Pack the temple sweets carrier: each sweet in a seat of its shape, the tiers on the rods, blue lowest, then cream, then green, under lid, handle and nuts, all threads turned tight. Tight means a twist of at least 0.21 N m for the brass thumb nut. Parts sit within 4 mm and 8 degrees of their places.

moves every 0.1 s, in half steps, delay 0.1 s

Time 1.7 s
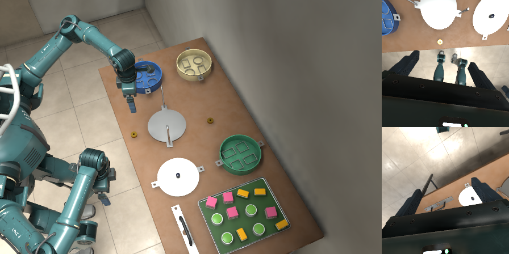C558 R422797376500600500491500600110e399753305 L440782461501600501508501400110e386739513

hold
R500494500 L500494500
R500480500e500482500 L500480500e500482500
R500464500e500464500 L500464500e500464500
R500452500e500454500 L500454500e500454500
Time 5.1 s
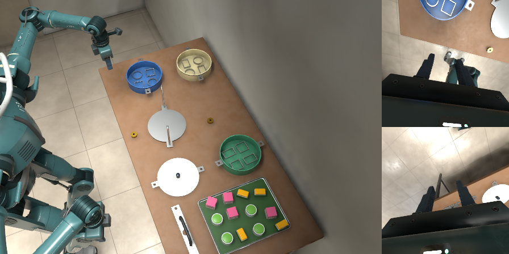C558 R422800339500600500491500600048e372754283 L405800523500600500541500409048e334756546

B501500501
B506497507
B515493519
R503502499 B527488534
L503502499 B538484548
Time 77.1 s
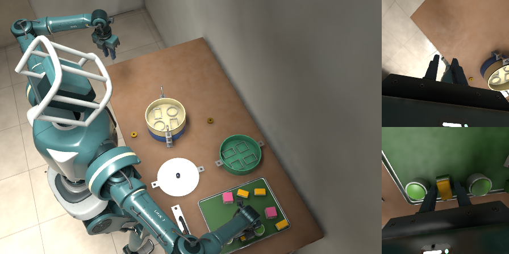C558 R544855350500600500591500541039e492761311 L405805539500600501588501453028e331754525

hold
hold
R500500500500500500485
hold
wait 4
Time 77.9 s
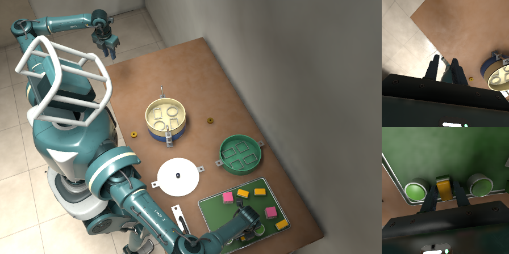C558 R544855350500600500591499541031e492761311 L405805539500600501588501453028e331754525

hold
hold
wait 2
R497482505
R493462514500502500500
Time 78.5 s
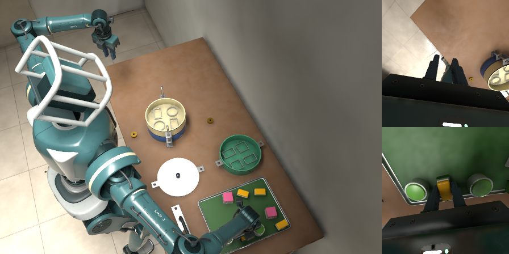C558 R544855350500600500591500541026e492761311 L405805539500600501588501453028e331754525

R481448537 L500500500498500499500
R466446561500504500500
R458454580500506500500
R454464589500506500500
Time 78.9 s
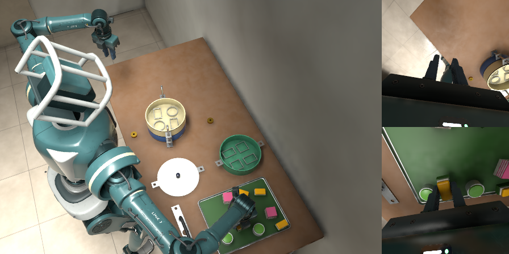C558 R539844359501600501592499539026e490760309 L405805539500600500588500453028e331754525

R448474595502506501500
R448480595502506501500
R447482597500506500500
R449482597500506500500e547496549
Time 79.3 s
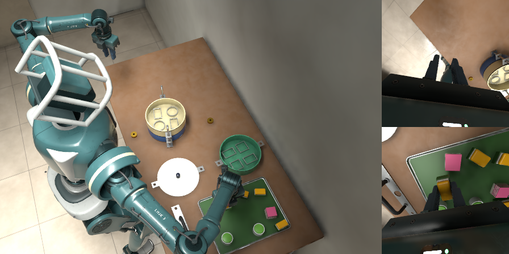C558 R528839378501600501594499535026e495760313 L405805539500600500588500453028e331754525

R447480597500506500500e549492557
R448480595500506500500e547494565
R447480597501506503500e548496572
R449480597501506503500e546494580
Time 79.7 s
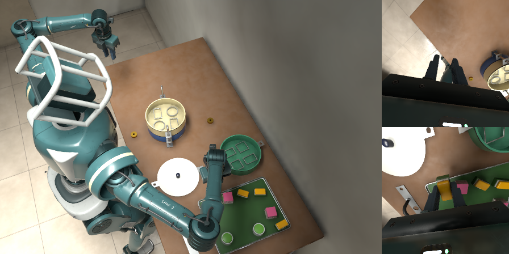C558 R517835399501600500595499531026e504760325 L405805539500600500588500453028e331754525

R449480597500506500500e541492589
R447480597500506500500
R447480597502506501500
R447482597502506501500
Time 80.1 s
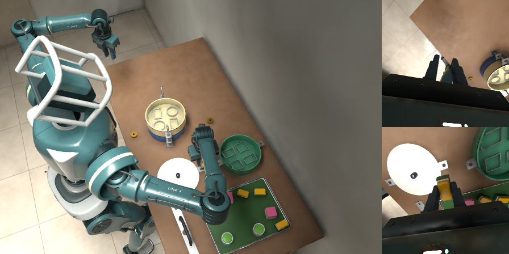C558 R506830419501600500596499526026e513758343 L405805539500600500588500453028e331754525

R450480596500506500500
R450480596500506500500
R447480597502506501500e502492609
R447482597502506501500e494488605
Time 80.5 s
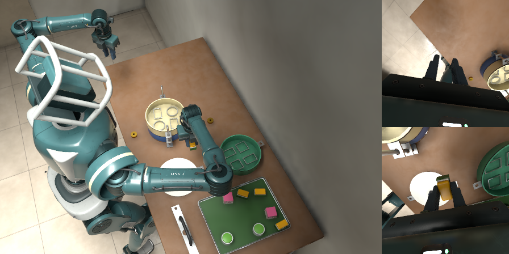C558 R495826439500600500598500522026e517758365 L405805540500600500588500453028e331754525

R449482597503506499500
R448488595501506498500
R451498589500506500500
R455516582
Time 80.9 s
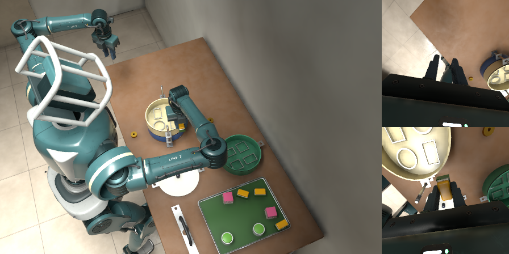C558 R484823459501600500598499518026e514756388 L405805540500600500588500453028e331754525

R465540567502504501500
R475558548
R487560525
R494546511
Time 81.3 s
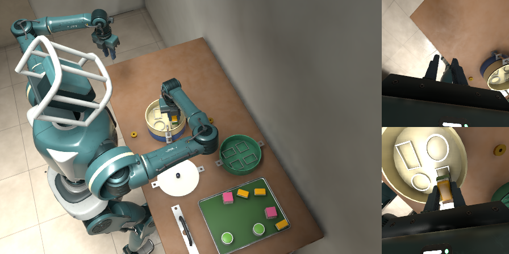C558 R477832472500600500599500515026e508762404 L405805540500600500588500453028e331754525

R501524503
R500508500
hold
hold
hold
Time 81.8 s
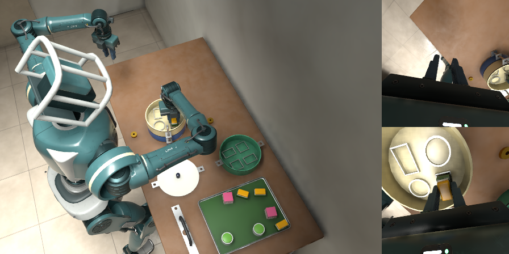C558 R477837472500600501599500515026e507765405 L405805539500600500588500453028e331754525

R500504500
R501508498
R499512497
R500512500
R500510500
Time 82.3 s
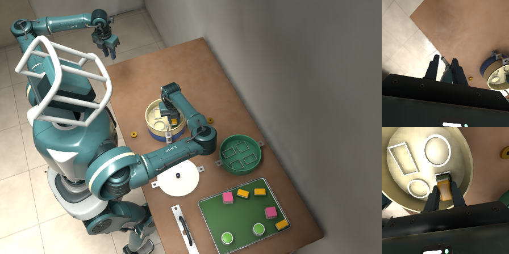C558 R477838472500600501599500515026e507766405 L405805539500600500588500453028e331754525

R500510500
R500510500
R500508500
R500504500
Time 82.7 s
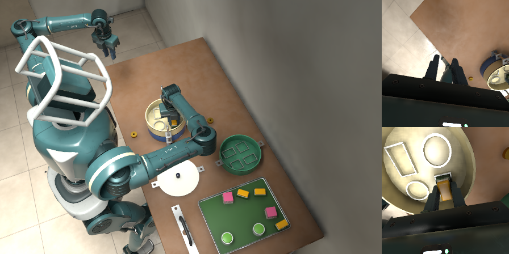C558 R477841472500600501599500515026e507767405 L405805539500600500588500453028e331754525

R500502500
hold
hold
R500500500498502499513
hold
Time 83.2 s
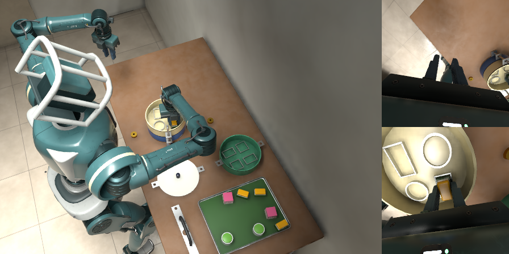C558 R477841472500600501599500515026e507767405 L405805539500600500588500453028e331754525

R500500500500500500500
hold
hold
hold
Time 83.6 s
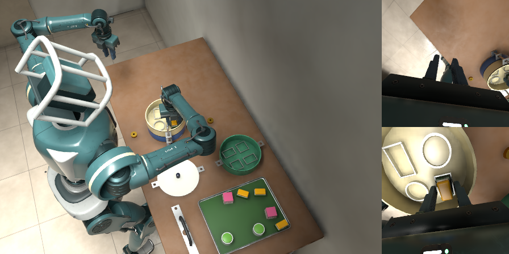C558 R477841472500600500599500515039e507767406 L405805539500600500588500453028e331754525

R501482498
R505460496500498500500
R514436487500494500500
R524426472500488500500
